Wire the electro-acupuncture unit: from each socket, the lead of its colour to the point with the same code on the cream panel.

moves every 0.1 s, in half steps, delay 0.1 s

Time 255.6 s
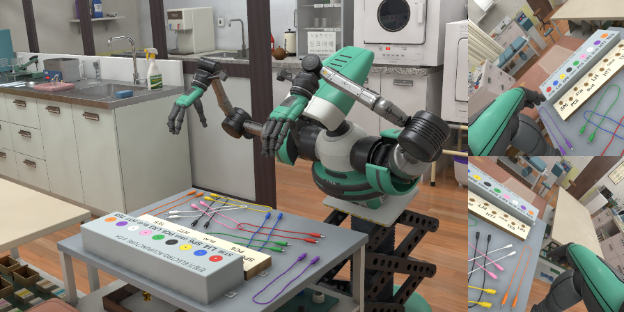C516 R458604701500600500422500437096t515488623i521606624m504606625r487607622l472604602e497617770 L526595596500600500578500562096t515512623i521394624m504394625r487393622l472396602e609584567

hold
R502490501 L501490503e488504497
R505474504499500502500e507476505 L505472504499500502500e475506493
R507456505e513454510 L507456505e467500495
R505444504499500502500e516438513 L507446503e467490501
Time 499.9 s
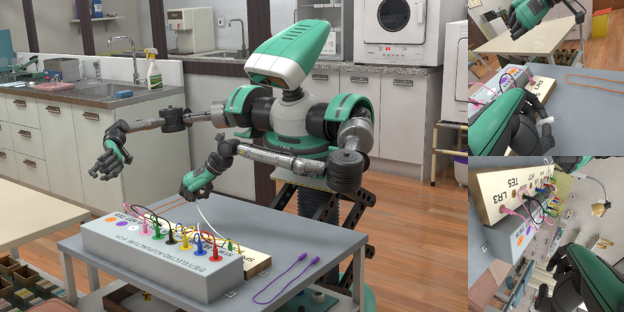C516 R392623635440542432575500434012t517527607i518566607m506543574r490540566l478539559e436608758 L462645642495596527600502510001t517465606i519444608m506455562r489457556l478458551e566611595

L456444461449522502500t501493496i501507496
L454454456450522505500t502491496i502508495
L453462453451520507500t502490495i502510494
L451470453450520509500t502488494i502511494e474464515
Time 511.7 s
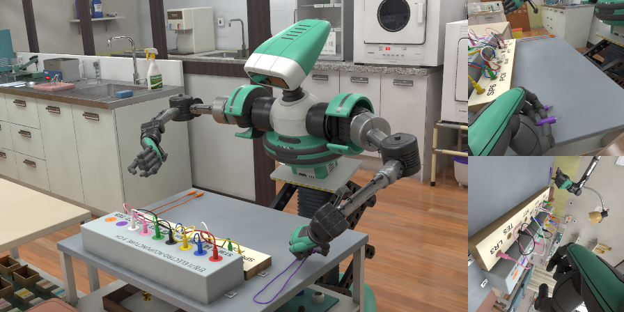C516 R419626647440543432575500434012t517527607i518566607m506543574r490540566l478539559e444601777 L543660572532585543580500440000t517465606i519443607m507456563r490459557l478458551e603603591

hold
hold
hold
hold
R500500500 L494484504494500504500
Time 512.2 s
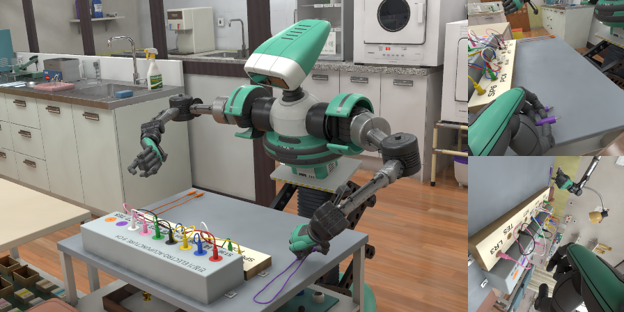C516 R419626647440543432575500434012t517527607i518566607m506543574r490540566l478539559e444601776 L543660572532585543580500440001t517465606i519443607m507455563r490458556l478458551e603603591

L484466511484498511500
L468442519474494519500
L451426529465492526500t501494497i501506497r499499500
L432422540459492530500t501495498i501505498
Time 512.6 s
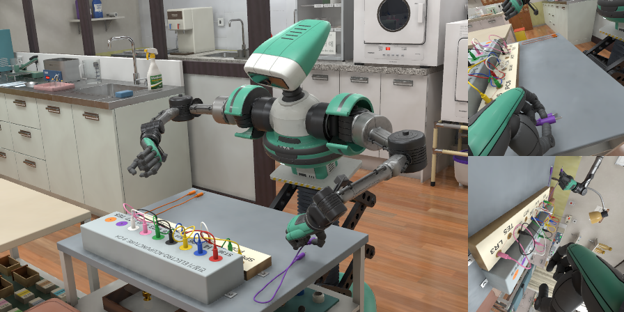C516 R419626646440543432575500434012t517527607i518566607m506543574r490540566l478539559e444601776 L539653574525591534581500441001t517465606i519443607m507455563r490458556l478458551e609600593

L418428547458492532500t501493497i501506497
L408438552458492532500t501492496i501508496e518478508
L400448555459492530500t501490495i502509495e497476501
L395460557459492528500t501489494i502510494e483480495
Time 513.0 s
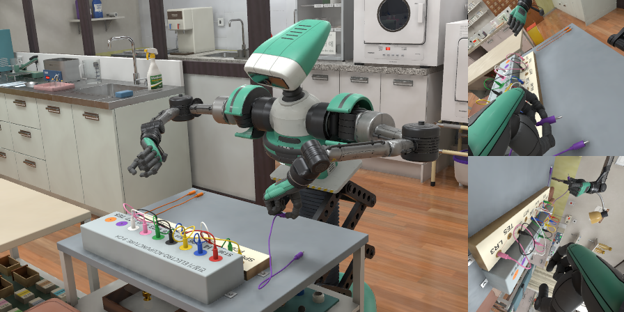C516 R419626647440543432575500434012t517527607i518566607m506543574r490540566l478539559e444601776 L522638582502600504584501446000t518465606i519443607m507455563r489457556l478458551e617596596

L392470558459492528500t501488494i502511494e465480489
L389484559458490526500t502487493i503512493
L386488557458490526500t502486493i503513493
L384496556458492527500
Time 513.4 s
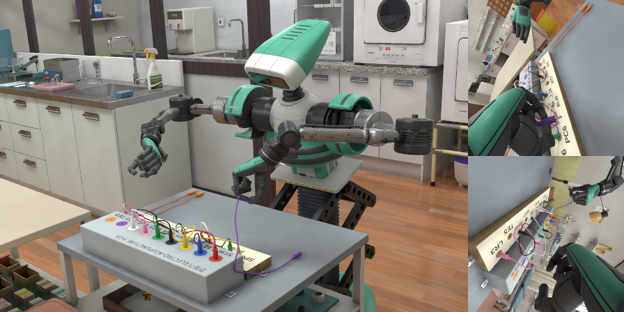C516 R419626647440543432575500434012t517527607i518566607m506543574r490540566l478539559e444601776 L498631594483595474587502451000t518464606i519443607m507455563r489457556l478458551e610591594

L385504555456492527500
L388514552454490526500
L391524546452490525500
L400536539449490526500e373530510
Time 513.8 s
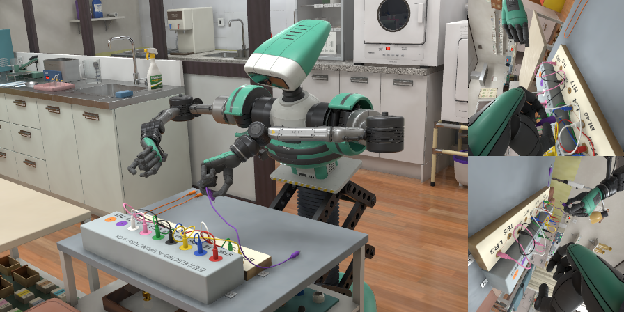C516 R419626647440543432575500434012t517527607i518566607m506543574r490540566l478539559e444601776 L473631604469577444590504456000t518464606i518444608m507455563r489457556l478458551e589589591

L410544531452488525500
L427552518458490521500
L445560507467492516500
L467556496480496511500
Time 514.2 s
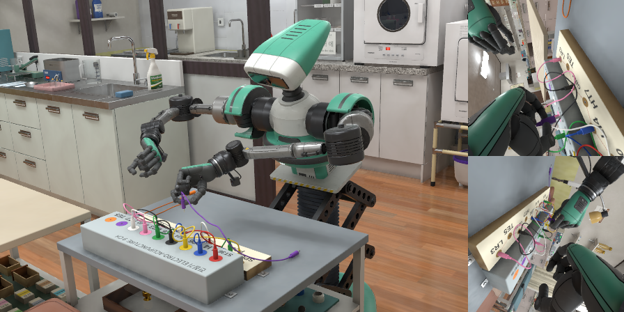C516 R419626647440543432575500434012t517527607i518566607m506543574r490540566l478539559e444601776 L454638610463549421592506461000t518464606i519444608m507455563r489457556l478458551e565597594

L484548491491498505500
L493534491t501488494i502511494e491514505
L497522497t501493496i502507496r500500499
Lt500494497i501506497
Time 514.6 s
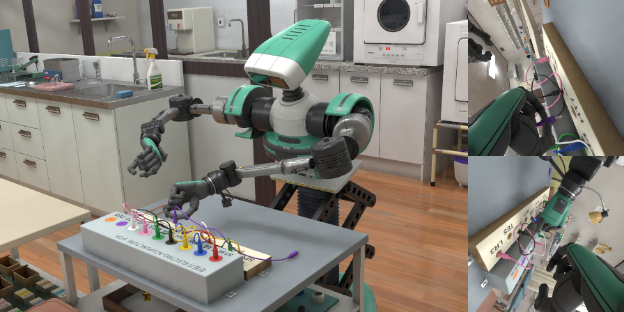C516 R419626647440543432575500434012t517527607i518566607m506543574r490540566l478539559e444601776 L449648609463541417592507462000t518464606i518444608m507455563r489457556l478458551e559604597

hold
hold
hold
hold
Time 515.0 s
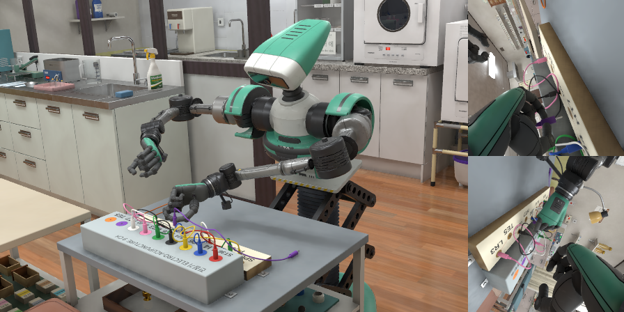C516 R419626647440543432575500434012t517527607i518566607m506543574r490540566l478539559e444601776 L449649609463540417592507462000t518465606i519444608m507455563r490457556l478458551e558604597

L500504500501500498500
L500508500505500498500
L499514502508500497500
L500516500506500496500
L500514500
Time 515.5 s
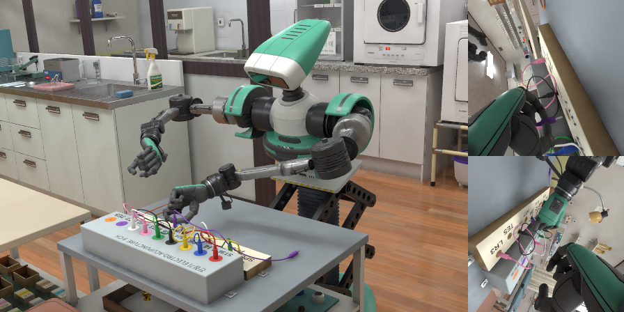C516 R419626647440543432575500434012t517527607i518566607m506543574r490540566l478539559e444601776 L449651609463544418592507462000t518465606i519444608m507455563r490457556l478458551e558605597

L502512501
L501510503
L500508500
hold
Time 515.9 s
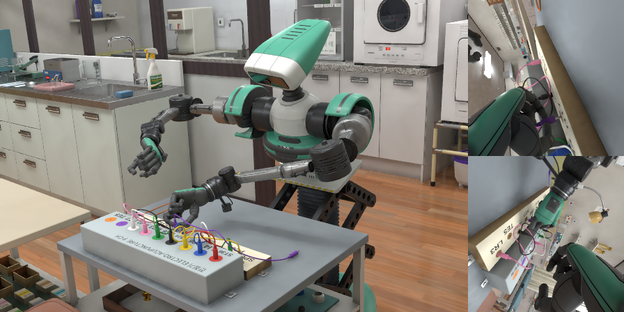C516 R419626647440543432575500434012t517527607i518566607m506543574r490540566l478539559e444601776 L449653610464545418592506462000t518465606i519443608m507455563r490457556l478458551e558606597

Lt501492496i501507496
Lt502491495i502509495
Lt502490495i502510495
L502504501t503486492i503513492
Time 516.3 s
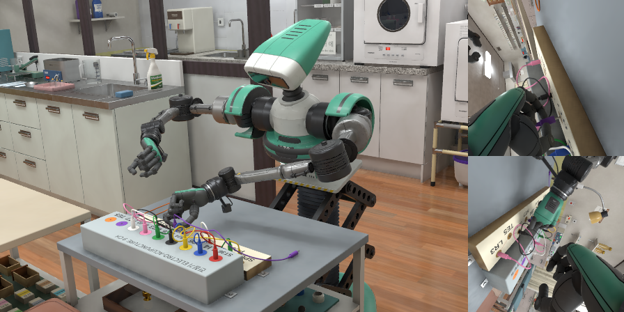C516 R419626647440543432575500434012t517527607i518566607m506543574r490540566l478539559e444601776 L449654610464545418592506462000t517464606i519444607m507455563r490457556l478458551e558607597

L502508501t503480487i504518487r500500501
L503512499t504478486i505520486
L504518500
L504524500r500499499
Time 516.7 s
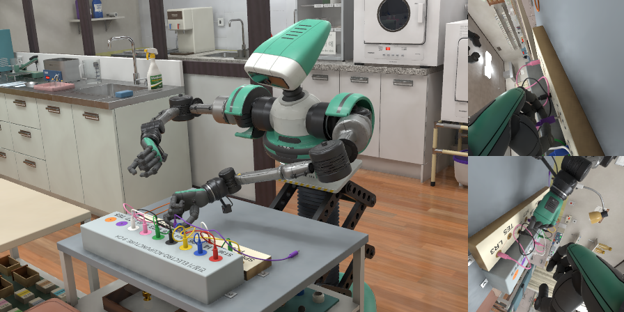C516 R419626647440543432575500434012t517527607i518566607m506543574r490540566l478539559e444601776 L449654610464545418592506462000t517464606i519444607m507455563r490457556l478458551e558607597

L504526500
L505530498
L505532498
L503530497
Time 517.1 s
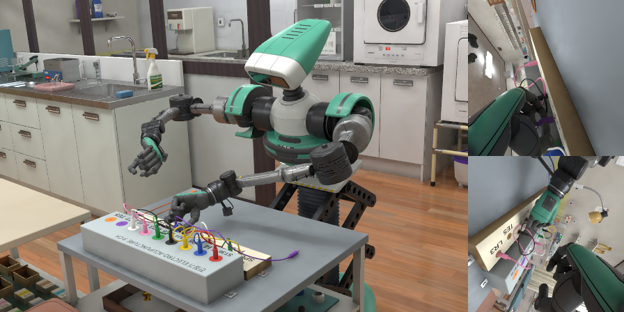C516 R420626647440542432575500434012t517527607i518566607m506543574r490540566l478539559e444601776 L449656610463544418592507462000t516463605i518443608m507455563r490457556l478458551e558609597

L505520498
L505516498
L503508499e499494497
L503500499e499490497
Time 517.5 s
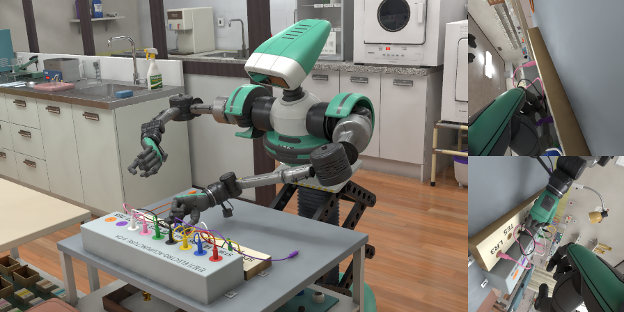C516 R419626647440543432575500434012t517527607i518566607m506543574r490540566l478539559e444601776 L449657610463544418592507462000t515463605i518443608m507455563r490457556l478458551e558609597

L503500499e501494498
Lt504479486i505522484
hold
hold
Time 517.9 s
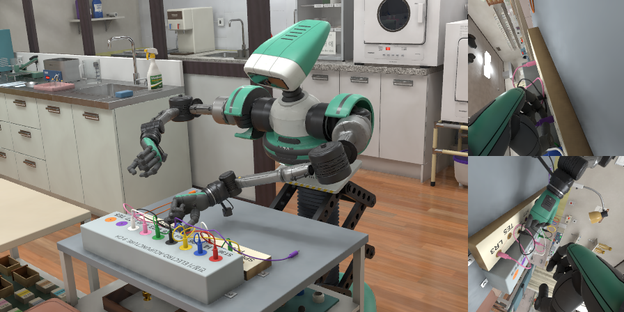C516 R419626647440543432575500434012t517527607i518566607m506543574r490540566l478539559e444601776 L449657610464545418592506462000t517463606i518443608m507455563r490457556l478458551e558608597

R487498499 Lt504479486
R470498498 Lt503485491i503516490m500501503r500501502l500501501
R445496496 L502500501t502497497i501504496m500501506r500502505l501501502
R424494493 L504500502t501506501i499495499m500503508r500504507l501502507
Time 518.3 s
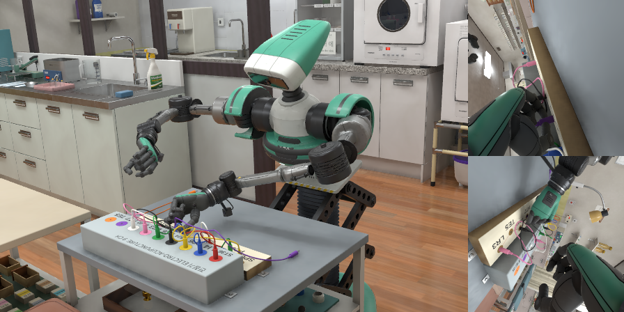C516 R415626646440543432575500434012t517527607i518566607m506543574r490540566l478539559e444602776 L449657610464545418592506462000t517463606i519443608m507456564r490457557l478459552e558608597

R409492493 L506496507t501507502i499493499m500501508r500502507
R403492493 L508486512t501508503i499494500m500500503
R405492494e479512454 L513466514503502499500t500503500m500500502r500499503l500501502
R413494495 L521448511508502497500i500499500m500499502r500500502l500500501
